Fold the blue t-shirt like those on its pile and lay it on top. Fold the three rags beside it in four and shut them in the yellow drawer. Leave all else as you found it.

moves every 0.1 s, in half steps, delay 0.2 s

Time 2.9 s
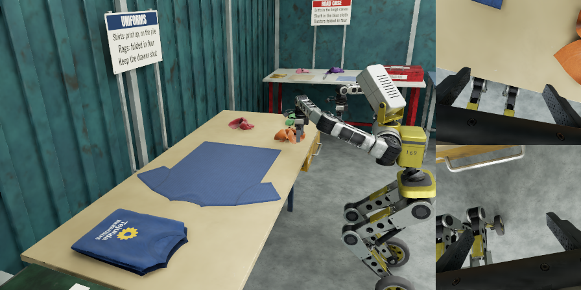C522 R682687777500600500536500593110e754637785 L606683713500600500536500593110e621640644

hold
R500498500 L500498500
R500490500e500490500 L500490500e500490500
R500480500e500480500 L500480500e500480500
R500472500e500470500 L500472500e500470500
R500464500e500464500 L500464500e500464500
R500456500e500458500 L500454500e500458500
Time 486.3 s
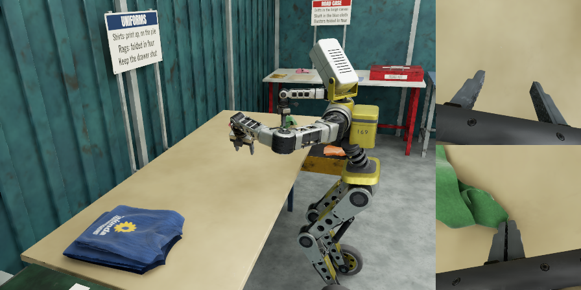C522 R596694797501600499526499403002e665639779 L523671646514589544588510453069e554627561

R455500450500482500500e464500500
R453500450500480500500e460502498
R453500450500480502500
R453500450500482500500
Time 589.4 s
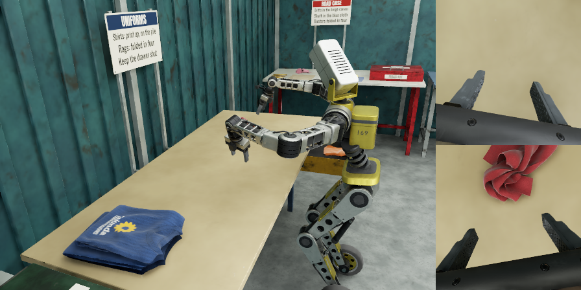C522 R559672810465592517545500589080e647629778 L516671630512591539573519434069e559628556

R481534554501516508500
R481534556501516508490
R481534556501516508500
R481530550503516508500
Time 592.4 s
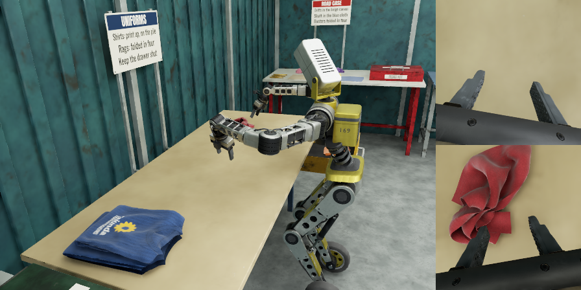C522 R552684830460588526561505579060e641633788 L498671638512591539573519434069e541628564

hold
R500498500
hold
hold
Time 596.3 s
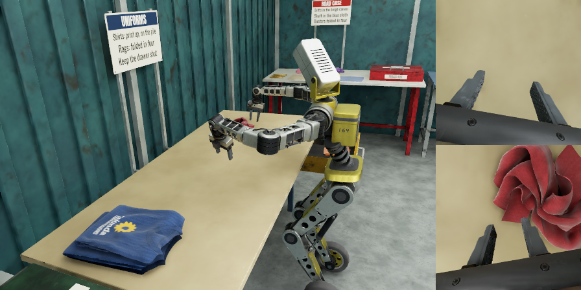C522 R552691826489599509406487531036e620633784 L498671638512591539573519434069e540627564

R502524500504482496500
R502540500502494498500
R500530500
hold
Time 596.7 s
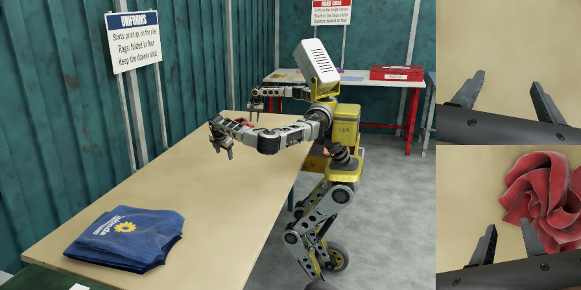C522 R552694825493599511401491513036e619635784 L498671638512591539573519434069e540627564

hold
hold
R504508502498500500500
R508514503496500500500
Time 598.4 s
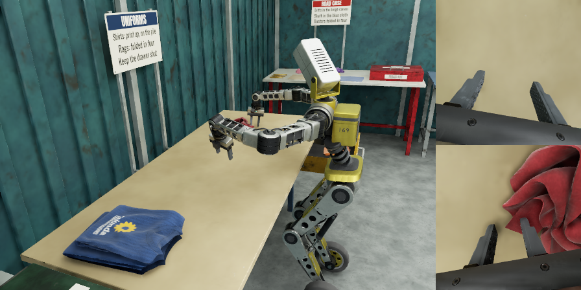C522 R553700826493599510401491513036e618638784 L498671638512591539573519434069e540627564

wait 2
R500508500
R500508500498500500497
R498508500
R494508501
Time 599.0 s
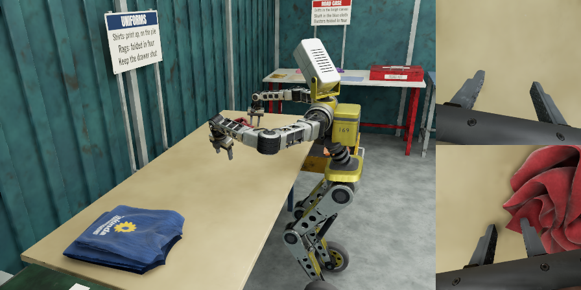C522 R553701826493599509401492513033e618638783 L498671638512591539573519434069e540627564

R494508501502498502497
R492508501502498502494
R492508501500500502500
R490508501500500502497
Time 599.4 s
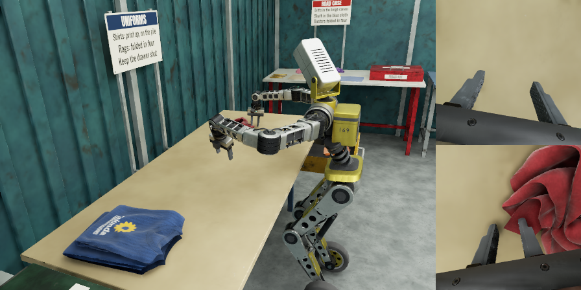C522 R553701826494599510401492513028e617638783 L498671638512591539573519434069e540627564

hold
R490508501500500502497
hold
R492506501500500502496
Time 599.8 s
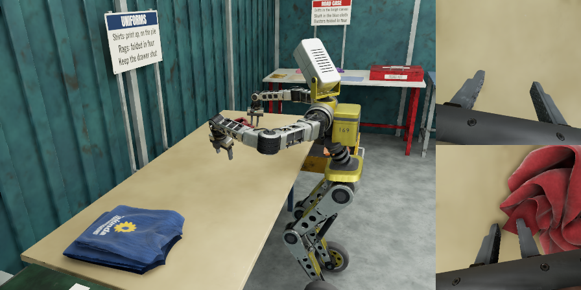C522 R552701826494599509401492513023e616638783 L498671638512591539573519434069e540627564

R492508501
R494508501500500502497
R494508501
R496508500500500500497
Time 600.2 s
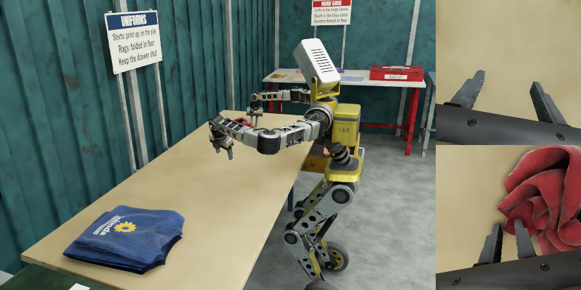C522 R551701826492599510401491513016e615638783 L498671638512591539573519434069e540627564

R496508500
R498508502500500500497
R496508502
R498508500500500498497
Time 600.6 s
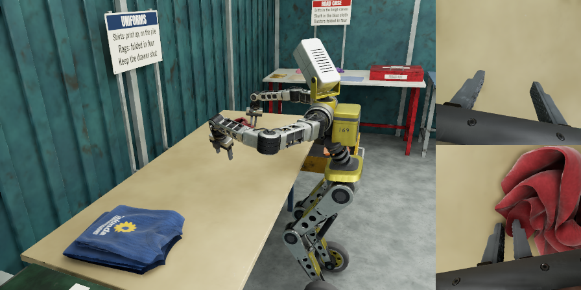C522 R550701826492599510401491513010e615638782 L498671638512591539573519434069e540627564

R498510500
R498510500500500498495
R496510500
R496510500
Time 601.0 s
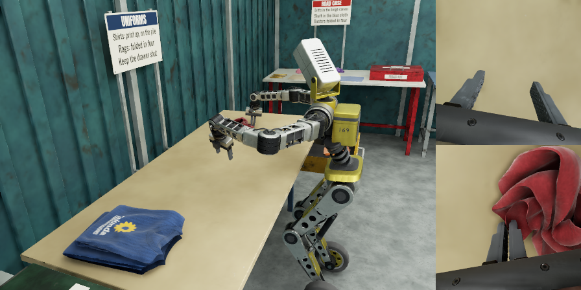C522 R549701827492599510401491513002e613638782 L498671638512591539573519434069e540627564

hold
R498508500
hold
hold
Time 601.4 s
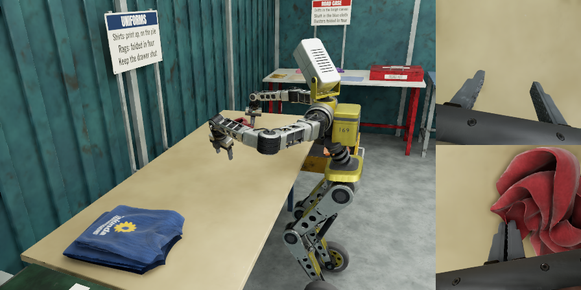C522 R549701827492599509401491513002e612638781 L498671638512591539573519434069e540627564

hold
R502490496498500502500 L501498508500498500497
R501472494496502504500 L501498514500498498494
R503458494496504504500 L502496516500498498500
R503454490496502504500 L501496514500498498496
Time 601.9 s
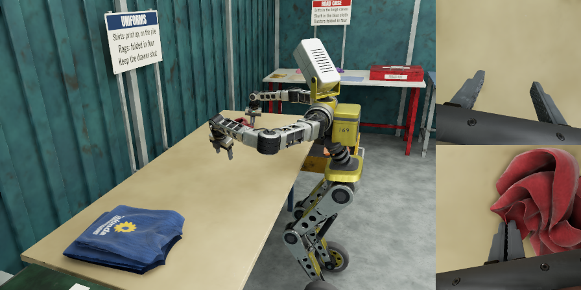C522 R549699826491599509401490513002e614637782 L498671639512591540573519435063e540627564

R501454492496502504500 L502496516500498500500
R501456492496502504500 L504496518500496500500
R502454484497504506500 L506498521500496498500
R500450476497504508500 L509498527500496498496
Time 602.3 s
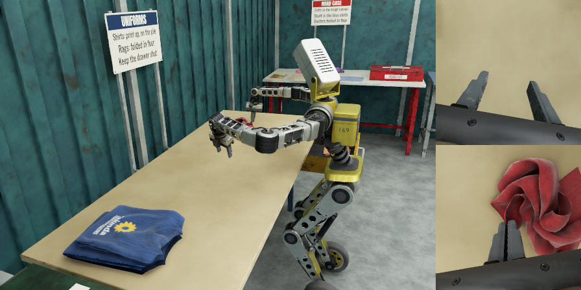C522 R549689824488599506402487516002e618634784 L498670642512591540575518436059e538627566

R499450472497502508500 L509498531502496498500
R499450472497502506500 L509498531502496498500
R499450472497502508500 L509498531502494498500
R499450472497502508500 L507498531502494498496
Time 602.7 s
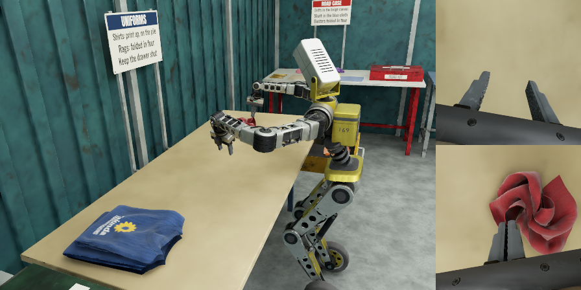C522 R549679819483598505403482518002e624630786 L500670648512591540577517438055e536627569

R499450474497502508500 L509498531502496498500
R499450474497504508500e515480505 L509498531502496498500
R499450472497504508500 L509496533502496498500
R499452472497502508500 L509498531502494498497
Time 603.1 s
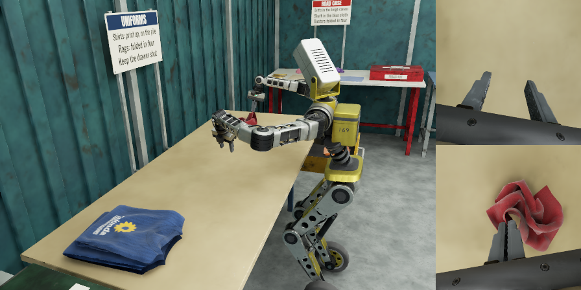C522 R549668813477597503405477521002e629627787 L502669655512590542579516441051e534626572

R497458470497502508500 L507498529
R497462466497502508500 L507498529500496498500
R496464464497502508500 L507498529502496498500
R496466462497502508500 L509498529502496498500
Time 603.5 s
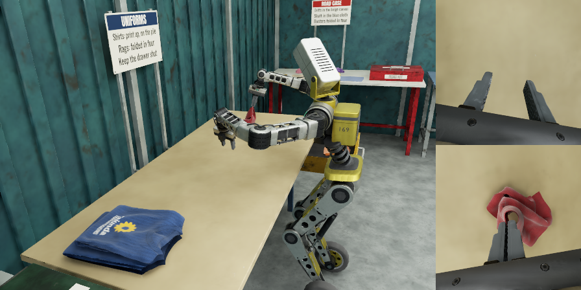C522 R549658807471596502407471523002e632625787 L504669662512589543581516444048e532626576

R496466462497502510500 L509498529502496498500
R496466464497502510500 L509498531502496498497
R496466464495502509500 L509498529502496498500
R496466464495502509500 L509498529500496498500
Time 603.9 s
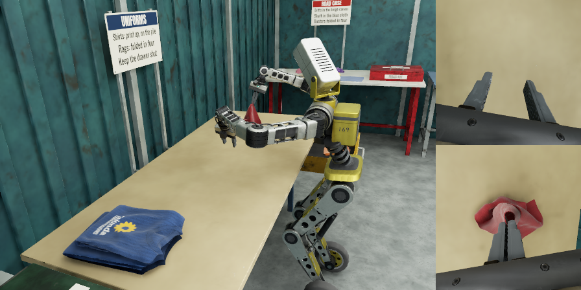C522 R548650799465594501410466525002e634624787 L506668668512589544583515447046e530626580

R496466464497502510500 L509498529500496498500e492490521
R496464464497504510500e510490499 L509498529502496498500
R496464464497504508500 L509498529502496498500
R496464462497502508500 L509498529502496500497
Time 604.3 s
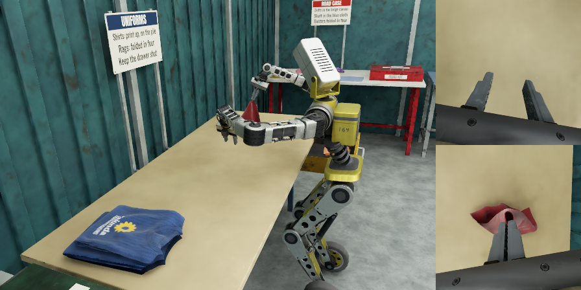C522 R547643791458591499413460528002e636623787 L508668675512588545585514450045e528625584

R496472458495502509500 L509498533502494498500
R494476456495502509500 L514496537502494496500
R491478455497502506500 L514496539502494496500
R491478453497500506500 L514498539502494496500
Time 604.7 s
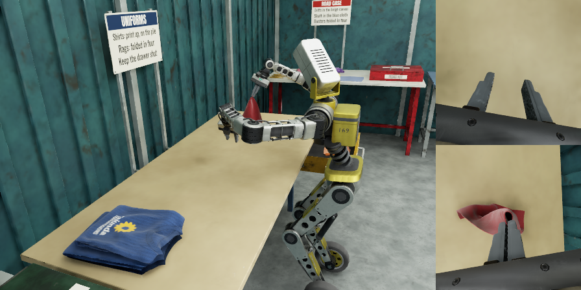C522 R546636783453588497416456531002e636621787 L510667682512588546587513453042e526624589

R491476453495500507500 L512498537502494496500
R491476453495502509500 L512498537502494496497
R491476453497502508500 L514496539502494496500
R494478456497502506500 L514496535502496496500e495490529
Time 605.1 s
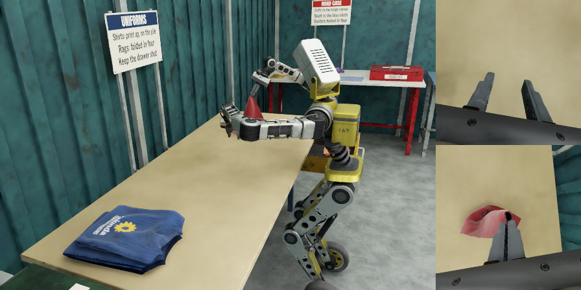C522 R544631773448586495418453533002e634620787 L513667690513587548590510457042e525624595

R495486472e498490498 L508498521
L503500508500498500500
hold
hold
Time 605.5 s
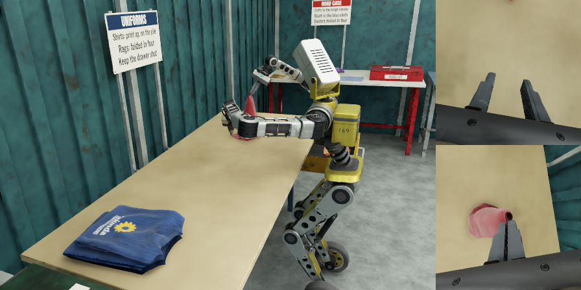C522 R543627765445583494420450535002e633618786 L515666696514586549591509459039e524623599

hold
hold
hold
hold
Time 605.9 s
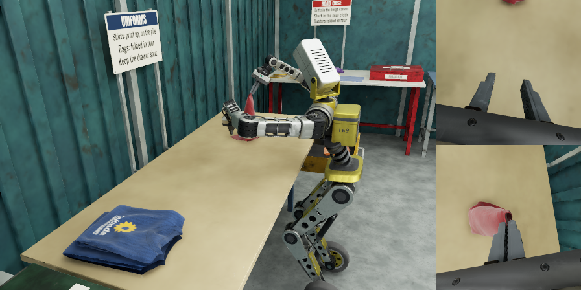C522 R543627765445584494420450535002e633618786 L515666696513586549591509460039e524623599

hold
hold
hold
hold
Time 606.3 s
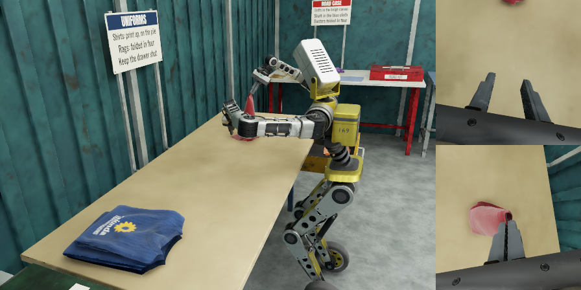C522 R543627765445584494420450535002e633618786 L515666696513586549591509460039e524623599

hold
hold
hold
hold
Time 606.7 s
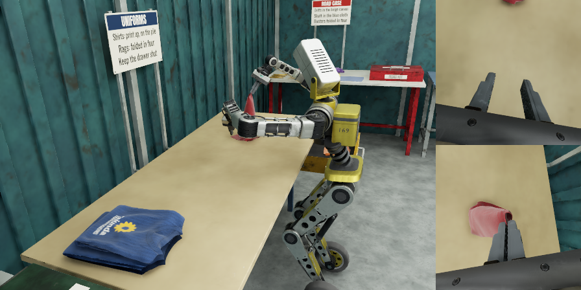C522 R543627765445584494420450535002e633618786 L515666696513586549591509460039e524623599

hold
hold
hold
hold
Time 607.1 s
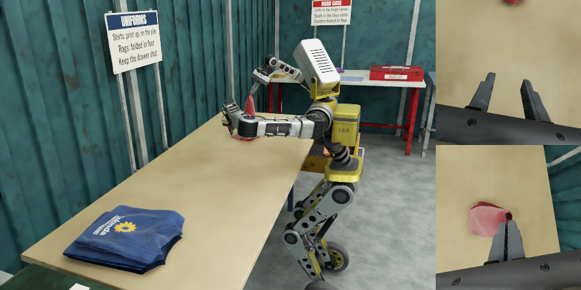C522 R543627765445584494420450535002e633618786 L515666696513586549591509460039e524623599

hold
hold
hold
hold
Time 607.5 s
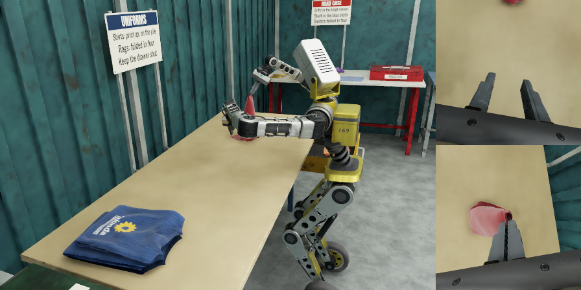C522 R543627765445584494420450535002e633618786 L515666696513586549591509460039e524623599

hold
L523502512496490498506
L547504524494480499512
L557504528492478499500
L557504526492476497505
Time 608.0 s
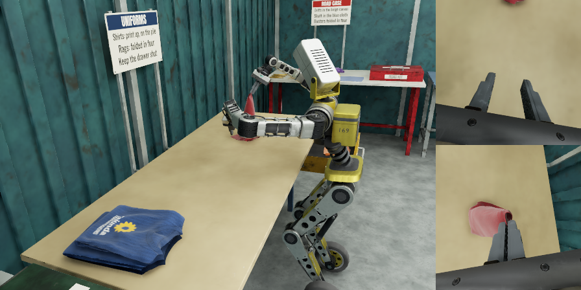C522 R543627765445584494420450535002e633618786 L518667697512587548593507464052e524621601

R500500500 L557504526492476497500
L557504526492476497506
L555504527492476497500
L555506527492476497506
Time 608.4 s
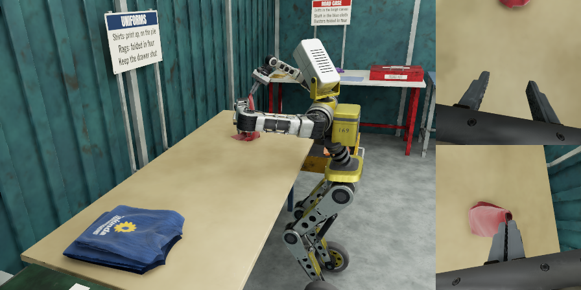C522 R543627765445584494420450535002e633618786 L531667703505590544598504481063e524616608

L557504526492478499500e510468555
L557504526492478499506
L557504526492476497500
L557506526492476497505
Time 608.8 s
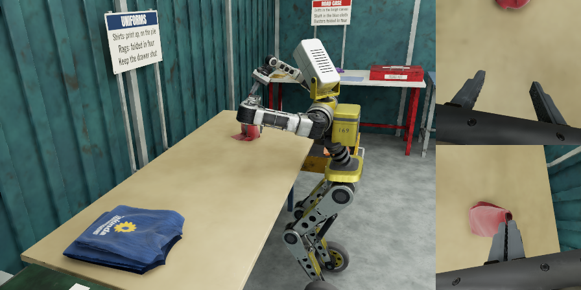C522 R543627765445584494420450535002e633618786 L543668709499592538600502498075e526610620

L557504526492476497500
L553504525492478497500
L534502517496486498500
hold
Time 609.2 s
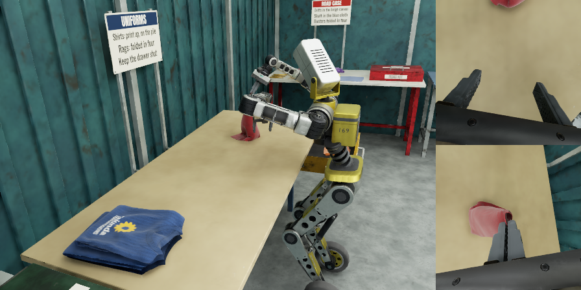C522 R543627765445584494420450535002e633618786 L555670715495595532599500515079e530606634

hold
hold
R513498489496512500500
R528494475490524501500
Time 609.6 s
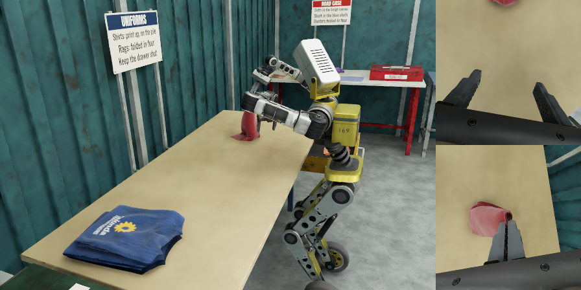C522 R543627765445584494420450535002e633618786 L558670716494595530598500519079e531606635

R535492468488530499500
R533492469488530499500
R531494469488530499500
R531494471488528499500
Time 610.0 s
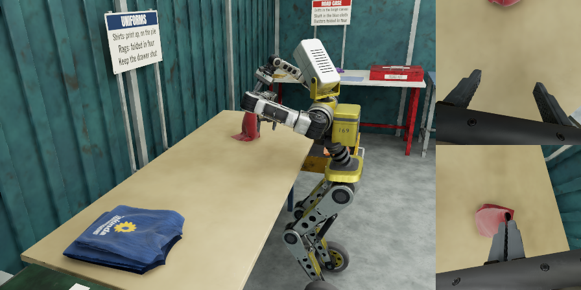C522 R549626760445583498428453551002e636617786 L558670716494595530598500519079e531606635

R530496475488526499500
R526498481490526499500
R524502483490524497500
R522502484490524499500
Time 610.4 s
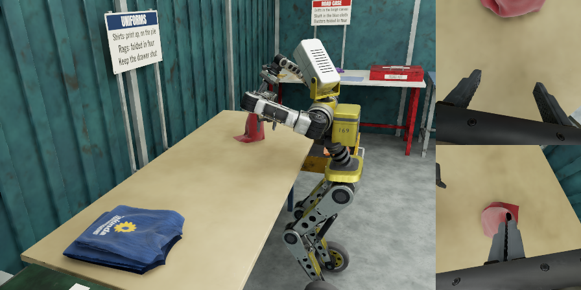C522 R555625754445583502440458569002e638616786 L558670716494595530598500519079e531606635

R522502484490524499500
R524500483488524499500
R524500482488524499500
R523504486490524499500
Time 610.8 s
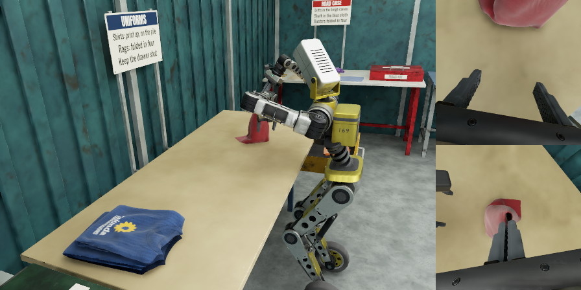C522 R560625751446584506454464581002e639615786 L558670716494595530598500519079e531606635

R514510495490524499500e508494499
R505518508488526499500
R499524512486528499500
R497524514486528497500
